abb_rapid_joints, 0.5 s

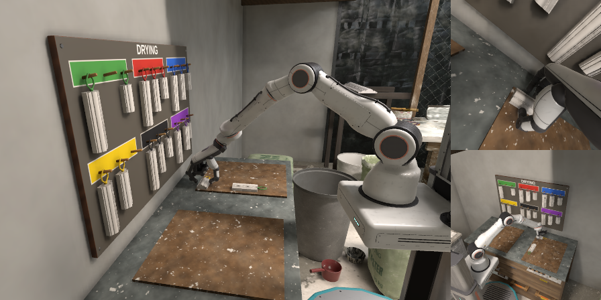R joints 33 53 78 -126 -27 118, 729 -341 805, -1 0 -100, 100 -8 -1, 33, tips 22 29 160, 22 104 162, 9 62 105, -14 57 94, -30 55 84. Torso joints 537. Base. Camera 506 857 1382, 9 -94 -32, -100 -9 -1
MoveAbsJ [33.4,53.1,78.0,-125.5,-26.7,117.6], vmax, fine, tool0;
g_MoveTo 32.8;
Set_thumb [22.2,28.7,160.1];
Set_index [22.1,103.7,162.0];
Set_middle [9.1,61.8,105.4];
Set_ring [-14.0,57.3,93.5];
Set_little [-30.0,55.3,84.5];
Set_torso [536.9];
Set_base [0.0,0.0,0.0];

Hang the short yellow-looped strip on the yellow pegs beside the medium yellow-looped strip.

MoveAbsJ [33.3,54.4,77.9,-123.3,-25.6,114.8], vmax, fine, tool0;
g_MoveTo 27.2;
Set_thumb [23.9,34.6,154.8];
Set_index [24.1,98.7,156.0];
Set_middle [9.1,61.9,105.0];
Set_ring [-14.1,57.4,93.3];
Set_little [-29.7,55.7,83.9];
Set_base [0.0,0.1,0.0];
